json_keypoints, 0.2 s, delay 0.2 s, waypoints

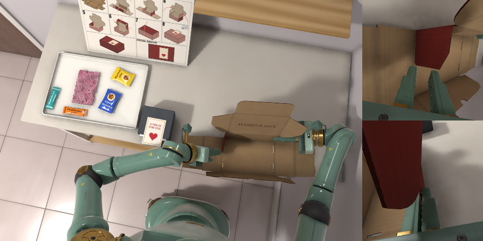R 502 -251 858, -12 93 -36, 99 9 -9, 2. L 409 -31 860, 24 -68 -69, -9 -72 68, 19. Base. Camera 273 60 1923, 21 5 -98, 18 -98 -1
{"right": {"points": [516.0, -362.7, 900.3, 491.3, -252.4, 858.6, 512.8, -250.5, 856.6]}, "left": {"points": [380.3, 51.3, 942.8, 407.0, -44.7, 873.1, 410.4, -16.4, 846.4]}, "base": [0.0, 0.0, 0.000]}

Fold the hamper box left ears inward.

{"right": {"points": [516.1, -361.8, 901.5, 492.7, -252.2, 857.3, 512.6, -250.5, 855.6]}, "left": {"points": [354.1, 82.4, 965.7, 320.3, -25.8, 901.8, 404.3, 16.5, 865.2]}, "base": [0.1, -0.1, 0.000]}
